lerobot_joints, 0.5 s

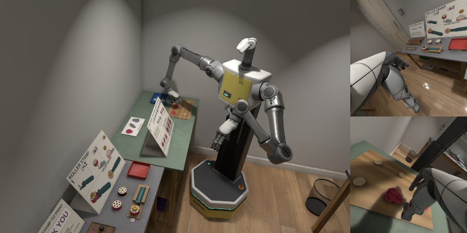R joints -11 98 -79 84 -23 50 -7, 50 -624 59, -2 -1 -100, -44 90 0, 23, tips 15 24 122, 17 78 124, 7 47 81, -11 43 71. L joints 40 46 -28 144 43 -115 67, 524 205 396, 0 0 -100, -100 0 0, 104, tips 9 10 133, 25 -112 135, 6 -113 135, -11 -113 131. Torso joints 833. Base. Camera 1472 721 1273, -60 -56 -57, -72 69 8
{"right_j1.pos": -10.7, "right_j2.pos": 97.6, "right_j3.pos": -79.3, "right_j4.pos": 83.6, "right_j5.pos": -23.0, "right_j6.pos": 49.9, "right_j7.pos": -7.1, "right_grip.pos": 22, "right_thumb_x.pos": 15.2, "right_thumb_y.pos": 23.6, "right_thumb_z.pos": 122.4, "right_index_x.pos": 16.9, "right_index_y.pos": 77.9, "right_index_z.pos": 123.5, "right_middle_x.pos": 6.7, "right_middle_y.pos": 46.9, "right_middle_z.pos": 80.6, "right_ring_x.pos": -10.8, "right_ring_y.pos": 43.4, "right_ring_z.pos": 71.4, "left_j1.pos": 40.4, "left_j2.pos": 45.9, "left_j3.pos": -28.1, "left_j4.pos": 144.0, "left_j5.pos": 42.7, "left_j6.pos": -115.4, "left_j7.pos": 67.2, "left_grip.pos": 100, "left_thumb_x.pos": 8.8, "left_thumb_y.pos": 10.0, "left_thumb_z.pos": 133.1, "left_index_x.pos": 24.9, "left_index_y.pos": -112.4, "left_index_z.pos": 134.9, "left_middle_x.pos": 6.5, "left_middle_y.pos": -112.6, "left_middle_z.pos": 135.3, "left_ring_x.pos": -11.3, "left_ring_y.pos": -113.3, "left_ring_z.pos": 131.3, "t1.pos": 832.8, "forward.pos": 0.0, "left.pos": 0.0, "turn_left.pos": 0.0}

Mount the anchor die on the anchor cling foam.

{"right_j1.pos": -10.3, "right_j2.pos": 96.8, "right_j3.pos": -82.4, "right_j4.pos": 83.4, "right_j5.pos": -18.2, "right_j6.pos": 48.3, "right_j7.pos": -9.6, "right_grip.pos": 22, "right_thumb_x.pos": 15.1, "right_thumb_y.pos": 23.6, "right_thumb_z.pos": 122.4, "right_index_x.pos": 16.8, "right_index_y.pos": 77.8, "right_index_z.pos": 123.5, "right_middle_x.pos": 5.9, "right_middle_y.pos": 46.9, "right_middle_z.pos": 80.2, "right_ring_x.pos": -10.8, "right_ring_y.pos": 42.9, "right_ring_z.pos": 71.2, "left_j1.pos": 40.7, "left_j2.pos": 45.9, "left_j3.pos": -27.9, "left_j4.pos": 144.0, "left_j5.pos": 43.0, "left_j6.pos": -115.7, "left_j7.pos": 67.3, "left_grip.pos": 100, "left_thumb_x.pos": 8.8, "left_thumb_y.pos": 10.0, "left_thumb_z.pos": 133.1, "left_index_x.pos": 24.9, "left_index_y.pos": -112.4, "left_index_z.pos": 134.9, "left_middle_x.pos": 6.5, "left_middle_y.pos": -112.6, "left_middle_z.pos": 135.3, "left_ring_x.pos": -11.3, "left_ring_y.pos": -113.3, "left_ring_z.pos": 131.3, "t1.pos": 830.9, "forward.pos": 0.0, "left.pos": 0.0, "turn_left.pos": 0.0}
